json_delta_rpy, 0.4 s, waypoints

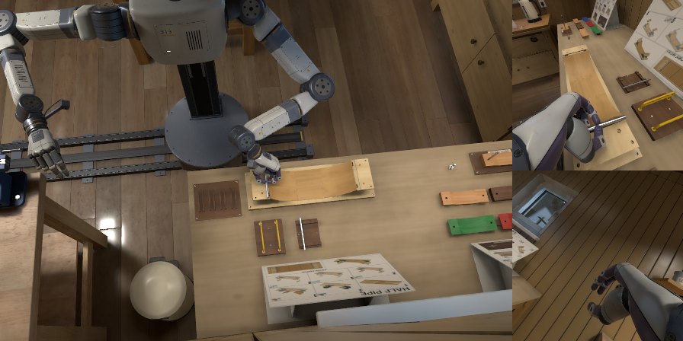R 538 -381 332, 73 29 -62, 57 22 79, 22, tips 15 28 124, 24 65 125, 6 65 125, -10 40 66, -22 39 59. L 557 231 82, 45 -14 -88, 0 -99 16, 0, tips 18 -36 107, 19 -54 108, 7 -44 67, -10 -41 60, -21 -41 54. Base. Camera 1039 123 1528, -35 5 -94, 11 99 1

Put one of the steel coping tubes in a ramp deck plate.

{"right": {"position": {"x": 0.0, "y": 0.1, "z": 0.0}, "thumb": {"thumb_x": -0.4, "thumb_y": 0.0, "thumb_z": 0.0}, "ring": {"ring_x": 0.0, "ring_y": 0.1, "ring_z": 0.1}, "little": {"little_x": 0.5, "little_y": 0.3, "little_z": 0.1}}, "left": {"position": {"x": 0.0, "y": 0.0, "z": -5.0}, "thumb": {"thumb_x": 0.0, "thumb_y": -1.0, "thumb_z": 0.0}, "index": {"index_x": 0.0, "index_y": 1.0, "index_z": 0.0}, "middle": {"middle_x": 0.0, "middle_y": 0.0, "middle_z": 1.0}, "ring": {"ring_x": -0.1, "ring_y": 0.1, "ring_z": 0.0}, "little": {"little_x": 0.5, "little_y": -0.1, "little_z": 0.1}}, "base": {"forward": 0.0, "left": 0.1, "turn_left": 0.0}}
